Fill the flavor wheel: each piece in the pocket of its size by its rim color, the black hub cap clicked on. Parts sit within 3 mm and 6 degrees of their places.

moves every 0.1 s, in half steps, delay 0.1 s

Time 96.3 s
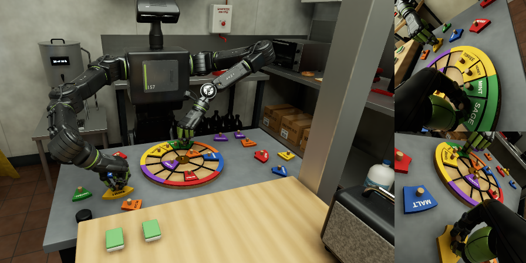C526 R442624406504600504576494565003t515535624i524553625m506554625r490541557l478541552e393571451 L493621477496600494566507575003t515464625i524447625m506445625r490457556l478458551e572538526

Rr500501499
R499496502 Lt500490497i499504499m500504498
R499484502 L499502502t500497499i500501499m500501499
R501468503498502499500i498494498r499502499 L499500502t500501500i500499500m500499500
R504460508498508499500 Lt500503500i500497500m500497500
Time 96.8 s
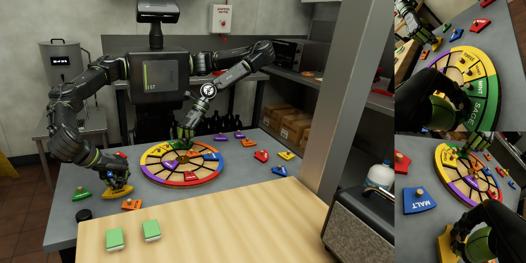C526 R442622406504600504576494565003t515535624i524553625m507554625r490542556l478542551e393570451 L493621477496600494566507575004t515465625i524447626m506445625r490457556l478458551e572538526

R507458515500516500500 L499498502t500505500i500495500m500495500
R516460525502534501500e442484512 L501490503t500513500i500485500m500486500r500502503l501502502
R525464535500548500500e424484521 L501480503t500512500m500488500r500503504l500501503
R528476545500558500500t502511497 L499470504t500505500i499491500m500493500r500502506l501502506
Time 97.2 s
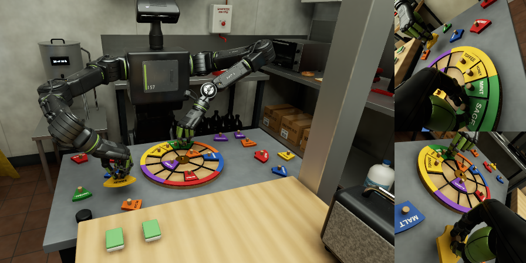C526 R445614409504600503587495550003t515535624i524553626m507554625r490543556l478542551e384567453 L493619477496600494566507575022t515473625i524437626m506436625r490458558l478459552e572537526

R532490546500562500500 L500464504t500499500l500501504
R532500546500562500500m499495497 L508472507500498500500
R534500547500562500500 L519484511r500500502l500500502e515498527
R534498545500564500500 L538494523500496500500r500500502e536522548
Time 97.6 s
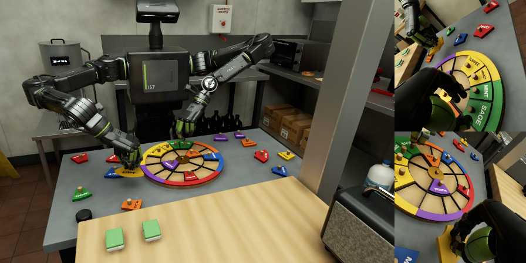C526 R453612419504600499600496501003t515535624i524553626m506554625r489543556l478542551e366565460 L495613478496600494565507575028t515475625i523432626m506432625r490460563l478460557e572531531

R536498546500564500500 L554498533500494500500r500500502e547534569
R534498547501560498500 L562498538500494500500r500500502l500500502e547538584
R532498544503558499500e503500497 L562498538500494500500r500500502e540542588
R531498542502560501500e519512488 L562498538500494500500e536548597
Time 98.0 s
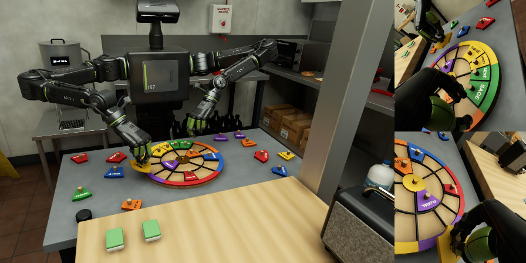C526 R459612428504600498592495462003t515535624i524553626m506553624r489543556l478542551e363561462 L506613484496600494562507578028t515475625i523432626m506432625r490460565l478460559e580537543

R533498542500562500500 L564498539503494499500e530554603
R533498542498564499500 L566500540503494499500e520556606
R533498542498564499500 L566498542500494500500e509552608
R533496542500564500500 L567498542500494500500
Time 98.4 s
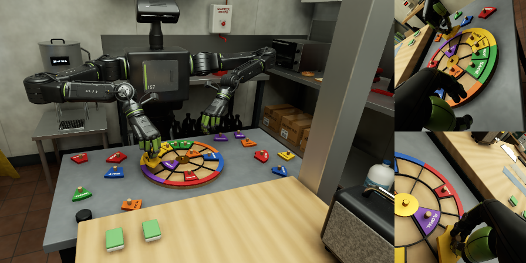C526 R467612438503600496561495421003t515535624i524553626m506553624r489543556l478542551e374564456 L522613494496600494558507581028t515475625i523432626m506432625r490460566l478460560e587552572

R533496542500564500500 L568498541503494499500
R531498542499564502500e611502471 L567500538503494499500
R531500542499562502500e621494479 L565498537501494498500
R529498541499560502500e616488488 L564498539501494498500
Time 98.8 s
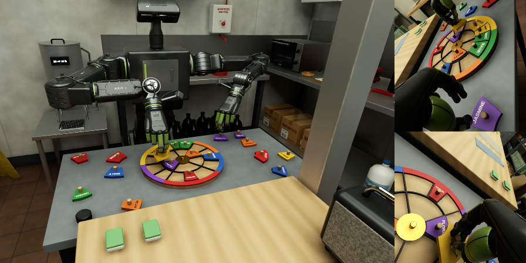C526 R475612447501600495518495402003t515535624i524553626m506553624r489543556l478542551e397564450 L537613503497600495554506584028t515475625i523432626m506432625r490460566l478460560e583561593

R528498540499558502500t500511496i498493497m500496498e610476497 L564498541500494500500
R521500529502544507500e593466503 L562496538500494500500e467532565
R513508516505528515500e570468507 L557498536503494499500e470538551
R506516507506514517500e550470508 L540498526
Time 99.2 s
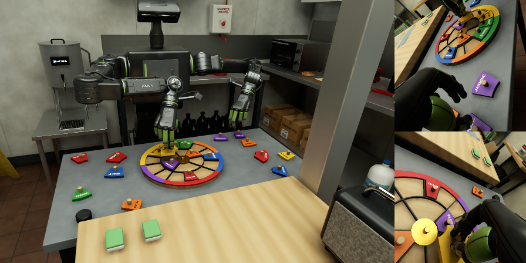C526 R480612453496600496487495401003t515535624i524553625m506554625r489543556l478542551e414560450 L550613510497600495550506586028t515475625i523432626m506432625r490460566l478460560e578567605

R502522501506506517500e538476508 L523500513501498498500
R498522499508502514500e524484505 L512500507
R498514499505500508500e518486504 L505498504e497496503
R498508499e509488504 L499500502
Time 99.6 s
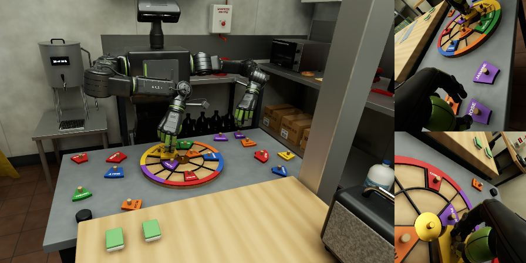C526 R480617454484599501483499401003t515535624i524553625m506554625r489543556l478542551e422555451 L555613513497600495549505587028t515475625i523432626m506432625r490460566l478460560e574570609

R497504501e506498502
Re504498501
hold
L497500501t500495500i500504500m500504500
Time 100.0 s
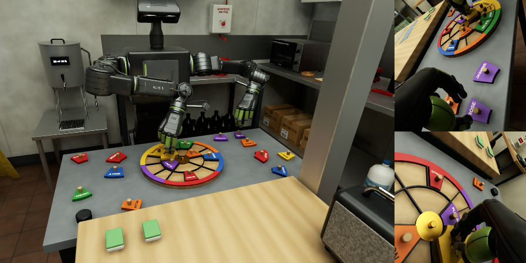C526 R480618454483599502483499401003t514535624i524553625m506554625r489543556l478542551e423553452 L555614513497600495549505587028t515475625i523432626m506432625r490460566l478460560e574571610

R496496505497500501500 L495512502t500494500i500506500m500505500
R495498509496502500500e511488504 L493530506t500494500m500505500
R496500509e511482504 L493538506t500495500i500506500m500505500
R495502509e507486503 L493538506t500495500i500506500m500505500
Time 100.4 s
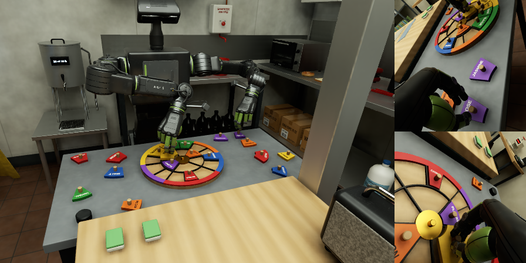C526 R480618455483599500483497402003t514535624i524553625m506554625r489543556l478542551e424552452 L555618514497600496549505587017t515469625i523437626m506437625r490460566l478460560e574572610

R496504505499500497500e504494501 L495528502t500495500i500506500m500505500
R497508501 L496516500t500495500i500506500m500505500
R501506498500500500500t502511497 L497506501t500494500i500506500m500505500e501492503
R503502499 Lt500498499i500502499m500501499
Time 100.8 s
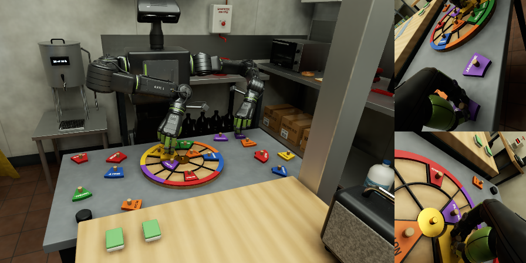C526 R480619455484599499483497402003t514535624i524553625m506554625r489543556l478542551e425551452 L554624514498600495549505587007t515464625i524443626m507442626r490460566l478460560e574571610

R505500498 Lt501494497i499503498m500502498r500500499l501500499
R508498496 Lt501490496i499504498m499504497r500500497l501500498
R500502500495500490500 Lt501487496i499506498m499506498l501500497
R493508502489500477500 L498498499t501489497r500500497
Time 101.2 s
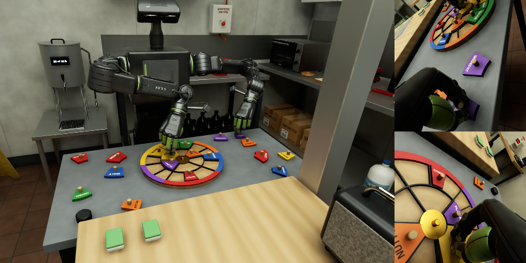C526 R481619455484599499482496402003t514535624i524552625m506554624r489543556l478542551e426551453 L554624515498600496549505587004t515463624i524444625m506443625r490460564l479460558e574570610

R490510503490500475500 Lm500506498r500500497l501500498
R490508503494500481500 Lr500500497l501500498
R493504502497500490500 Lr500500497l500500498
R497502501
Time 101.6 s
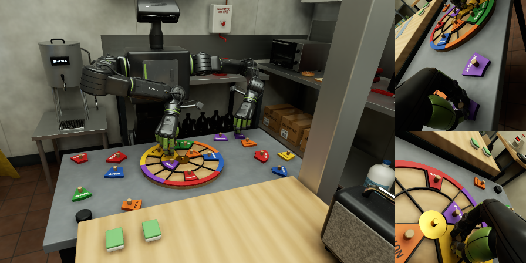C526 R480621455499600493482493402003t515535624i524552625m506554624r489543556l478542551e420553451 L554624514498600496549505587003t515462624i524445625m506443625r490460561l479460555e574570610

Lr500499497l500500498
hold
hold
Lr500499498l500499498
L496498499
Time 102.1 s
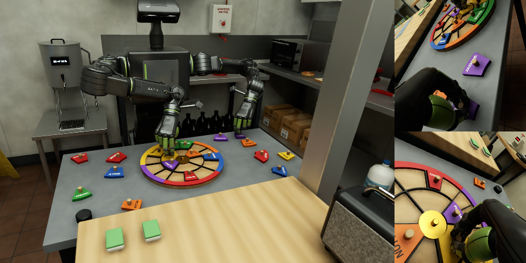C526 R480621455500600493481493402003t515535624i524552625m506554624r489543556l478542551e420553451 L554624514498600496549505587003t515462624i524445625m506443625r490459558l479460553e574570610

L494498498
Lr499499499l500499499
hold
L498498499
hold
Rt502508498i499496499m500497499 L498494499
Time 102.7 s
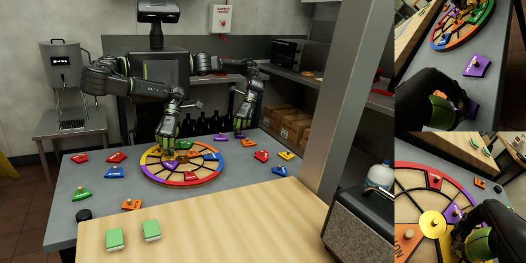C526 R480621455500600493481493402003t515535624i524552625m506554624r489543556l478542551e420553451 L554624514498600496549505587003t515462624i524445625m506443625r490458556l478458551e574569610

Rt500502500i500499500m500499500 L498480499
R498500499t500498500i500501500m500502500 L495466496
R498498499t500496500i500504500m500504500 L486460486500504500500
R498496499t500494500i500509500m500508500r500499501l500500501 L471458470500508500500
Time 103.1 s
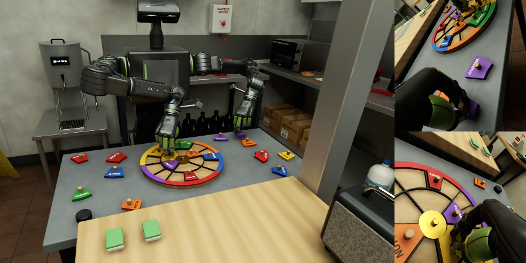C526 R480621455499600493482493402006t514533625i524553625m506555625r489543556l478542551e420553451 L553619513498600495549505587003t515462624i524445625m506443625r490458556l478458551e575569609

R498488499t500489500i501516500m500514500r500498504l501498503e503480503 L450460445500514500500
R496478500t500494500i500512500m500510501l501497504e501468503 L431466423500518500500
R496468500r500499506l500499503e500462504 L420480412500520500500
R494464500500502500500l500500502e498460506 L417492409500522500500
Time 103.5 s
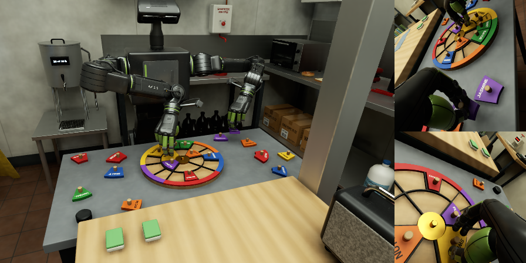C526 R480619455499600493482493402027t514525625i524567625m506567625r490541559l478540554e420550452 L544612502497600496557505582003t515462624i524445625m506443625r490458556l478458551e583561594

R478476500500506500500l500500502e489478502 L415500408500524500500
R458486499501514498500r500500502e478472502 L415498408497524501500
R425494495501526498500r500500502l501500502e459468502 L413498407497522501500
R397498495500534500500r500500502e438476500 L415498408497522501500e466476357
